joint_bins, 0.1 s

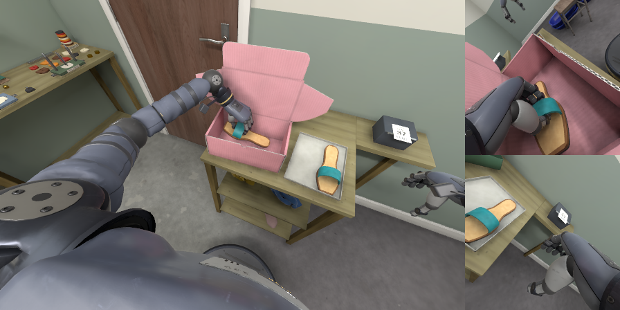R joints -31 107 11 123 -126 40 -120, 476 -367 132, 2 -4 -100, 100 4 2, 75, tips 15 2 125, 21 92 126, 4 92 125, -12 93 122, -27 93 108. L joints 54 38 -50 76 93 -78 -71, 579 189 72, 10 -3 -99, 6 100 -2, 11, tips 15 -32 123, 20 -63 124, 5 -53 124, -12 -60 121, -28 -59 109. Torso joints 663. Base. Camera 117 28 584, 53 23 -82, 39 -92 0

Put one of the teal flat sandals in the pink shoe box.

128 128 128 128 128 128 128 199 128 128 128 128 128 128 128 128 128 128 128 128 128 128 128 125 127 128 125 127 130 125 0 128 128 128 128 128 128 128 128 128 128 128 128 128 128 128 128 128 128 128
